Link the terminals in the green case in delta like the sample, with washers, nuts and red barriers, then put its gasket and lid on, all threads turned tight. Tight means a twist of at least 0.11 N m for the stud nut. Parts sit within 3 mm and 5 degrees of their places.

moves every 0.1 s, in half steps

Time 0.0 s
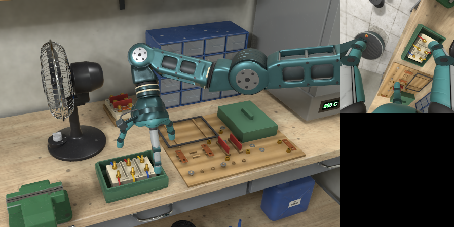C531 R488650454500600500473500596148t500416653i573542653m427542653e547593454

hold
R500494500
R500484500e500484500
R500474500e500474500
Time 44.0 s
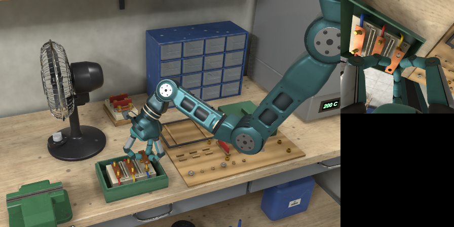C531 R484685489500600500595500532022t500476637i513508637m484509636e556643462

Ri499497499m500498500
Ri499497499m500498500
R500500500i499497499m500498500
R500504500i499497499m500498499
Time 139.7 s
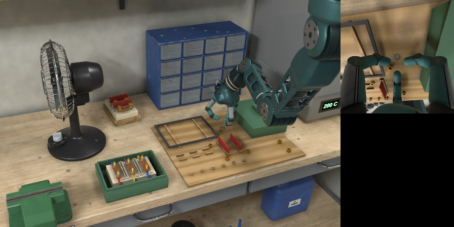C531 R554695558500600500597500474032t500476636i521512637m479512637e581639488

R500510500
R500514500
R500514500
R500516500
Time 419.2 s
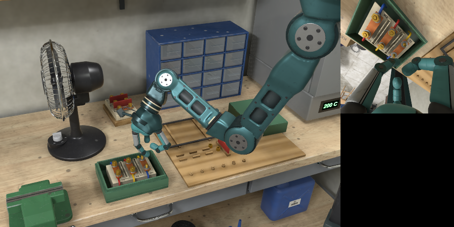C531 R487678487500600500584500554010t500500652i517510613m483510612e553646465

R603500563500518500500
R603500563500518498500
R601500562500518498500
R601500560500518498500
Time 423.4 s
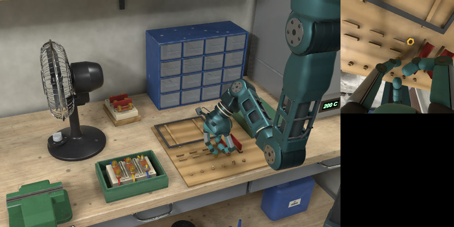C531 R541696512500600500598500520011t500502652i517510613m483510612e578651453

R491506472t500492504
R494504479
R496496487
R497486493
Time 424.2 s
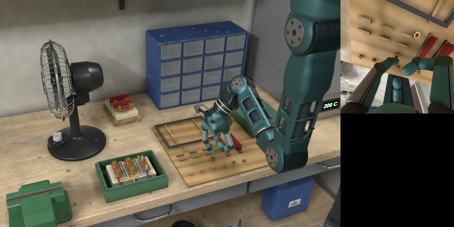C531 R540690507500600500598500520012t500497654i517510613m483510612e579651451

Rt500503498
R500498500t500501499
hold
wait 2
R500492500
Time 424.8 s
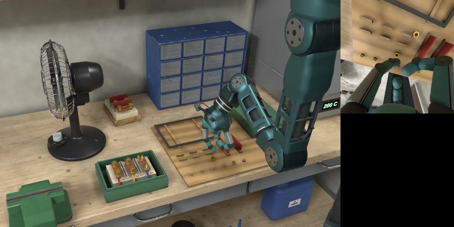C531 R540689507500600500598500520010t500500653i517510613m483510612e579651452

R500484500
R500476500
R500472500
R500476500
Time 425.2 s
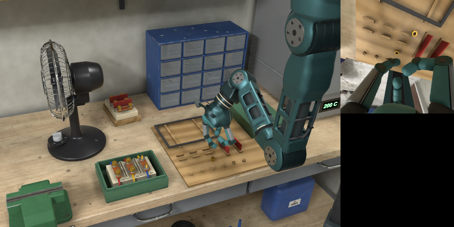C531 R540685507500600500598500520010t500500653i517510613m483510612e578651453

R500484500
hold
hold
hold
Rt500496502i501500504m499501504
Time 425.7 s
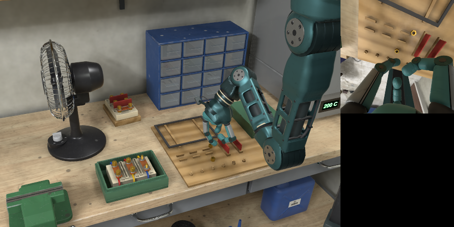C531 R540683507500600500598500520010t500500653i517510613m483510612e578651454

Rt500476507i509505521m491505521
Rt500453508i530517538m470517538
Rt500435501i544525534m456525534
Rt500444494i545526516m455526516
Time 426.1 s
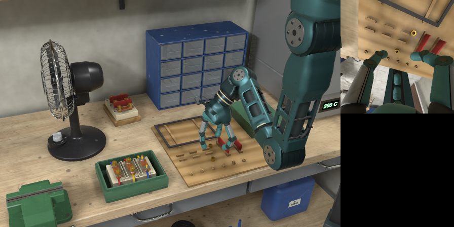C531 R540683507500600500598500520083t500453661i544526650m456526650e578651454

Rt500467493
Rt500483494i513508498m487508498
hold
Rm498501500
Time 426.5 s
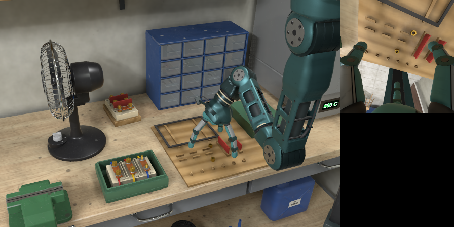C531 R540683507500600500598500520148t500417653i572542652m428542652e578651454

R500500500500502500500t500507499i494497500m506497500
R500498500t500513500i489494500m511494500
R500498500500502500500t500513500i489494500m510494500
R500496500500502500500t500508500i490494500m510494500
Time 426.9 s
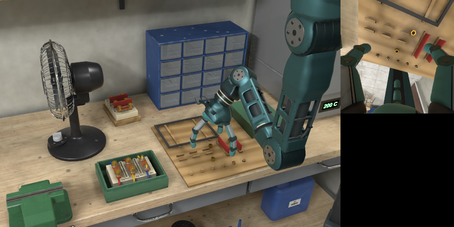C531 R540683507500600500598500519128t500428652i562536653m437536653e578651454

R500496500500504500500t500505500i490494500m510494500
R500494500500506500500t500504500i490494500m510494500
R500494500500506500500t500505500i490494500m510494500
R500492500500508500500t500507500i490494500m510494500
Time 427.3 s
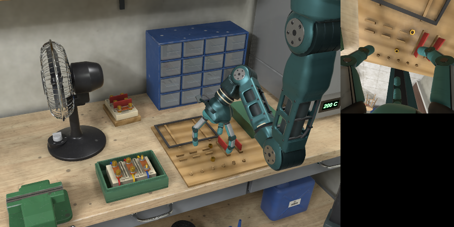C531 R540682507500600500599500515105t500435653i551529652m449529652e578651454

R500490500500510500500t500508500i490494500m510494500
R500488500500510500500t500509500i490494500m510494500
R500488500500512500500t500509500i490494500m510494500
R500488500500514500500t500509500i490494500m510494500
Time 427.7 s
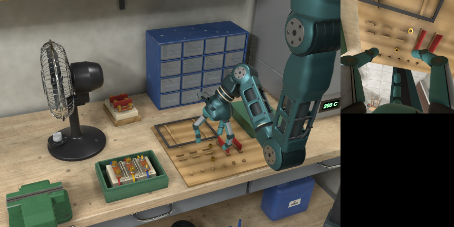C531 R540679507500600500600500508079t500446653i538522653m461522653e578651454

R498488498500514500500t500509500i490494500m510494500
R496488499500514500500t500512500i489494500m511494500
R498494500500516500500t500512500i489494500m511494500
R500506500500518500500t500512500i490494500m510494500
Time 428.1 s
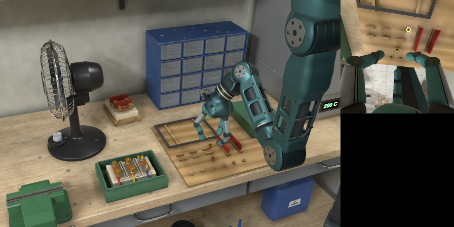C531 R540677507500600500600500497050t500460653i526515653m474515653e578651453

R500516500500518500500t500512500i495497500m505497500
R500518500500516500500t500512500i496498500m504498500
R500516500500516500500t500503499i498499499m502499499
R500518500500516500500t500505498i491495496m510494496
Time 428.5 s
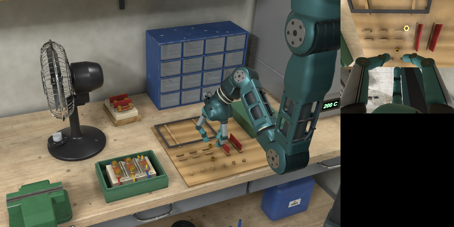C531 R540680507500600500599500485032t500473652i520511653m480512653e580651450

R498518500502516500500t500503500i499500500m501500500
R498516498502516500500
R500514498500516500500t500503501
R500514500500514500500t500504498i494497497m506497497
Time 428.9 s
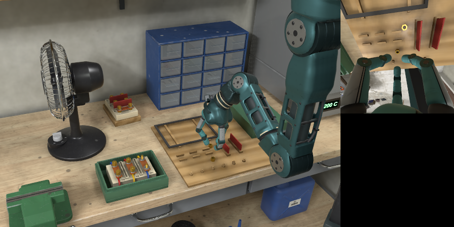C531 R539684507500600500596500474028t500476652i518511652m481511652e581651446

R500514500500514500500t500502500i501501500m499500500
R500514500500512500500
R500512500500512500500
R500512500500512500500
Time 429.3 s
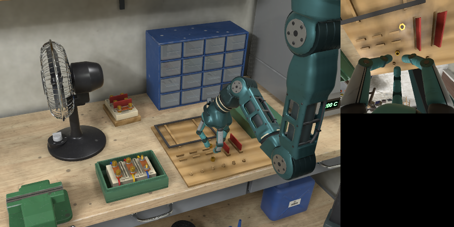C531 R539687507500600500594500465027t500478652i519511652m481511652e582651445

R500510500500510500500
R500510500500510500500
R500510500500510500500
R500508500500508500500
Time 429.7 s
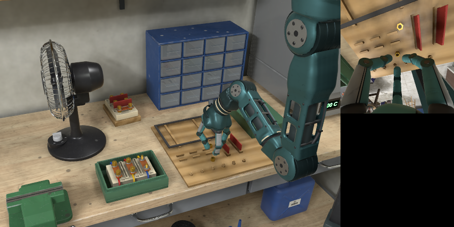C531 R539689507500600499591500458027t500478652i519511652m481511652e583651443

R500508500502506500500
R500508500500506500500
R500508500500504500500
R500508500
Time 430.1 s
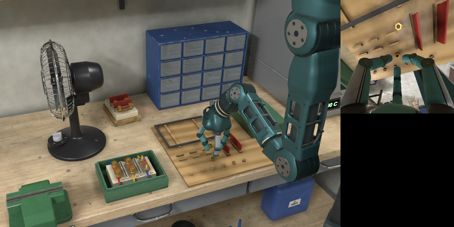C531 R539690507500600500589500454027t500478652i519511652m481511652e583651442

R500508500
R500508500
R500506500
R500506500
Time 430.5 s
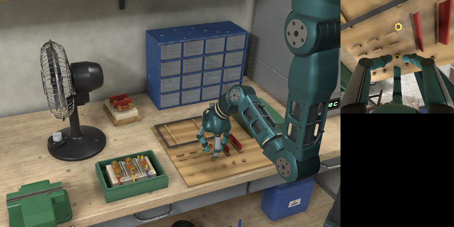C531 R540692507500600500589500454027t500478652i519511652m481511652e584651442

hold
R500502500
hold
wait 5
R500506500500498500500
